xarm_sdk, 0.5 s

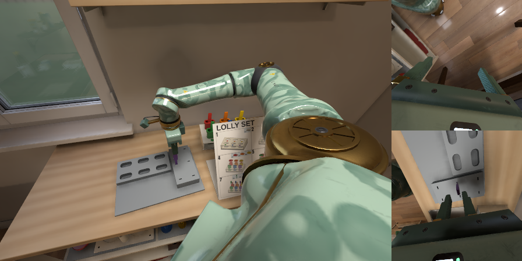R 406 -345 949, 0 -1 -100, 80 -60 0, 26. L 323 430 799, 0 0 -100, 0 100 0, 110. Base. Head -54 43. Camera 103 -67 1415, 43 -60 -68, -81 -58 0
right.set_servo_cartesian([406.1, -345.0, 948.9, -180.0, 0.4, 53.0])
right.set_gripper_position(199)
left.set_servo_cartesian([323.4, 430.2, 798.6, 180.0, -0.1, -180.0])
left.set_gripper_position(850)
base.move(0.0, 0.0, 0.0)
head.move(-54.2, 42.7)

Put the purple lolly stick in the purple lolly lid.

right.set_servo_cartesian([406.4, -345.3, 941.8, -180.2, -0.1, 53.5])
left.set_servo_cartesian([323.2, 430.3, 798.5, 180.0, 0.0, -180.0])
